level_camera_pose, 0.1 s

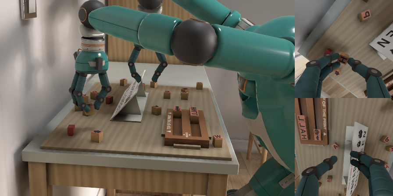R 6 256 1118, -1 100 1, -100 -1 -5, 31, tips 0 -25 146, 12 23 146, -12 24 146. L -139 300 957, -4 100 1, 80 3 60, 17, tips 0 17 146, 12 -19 147, -12 -16 146. Base. Camera 382, 1 28 96, 100 -3 0
R502564530499600501400499495031t500500500i500500500m500500500 L465575489496600501580503560017t500500500i500500500m500500500 B500500500

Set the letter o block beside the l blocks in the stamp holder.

R490565538499600501400499506031t500499500 L480573493503600501585497552003t500496499i500505499
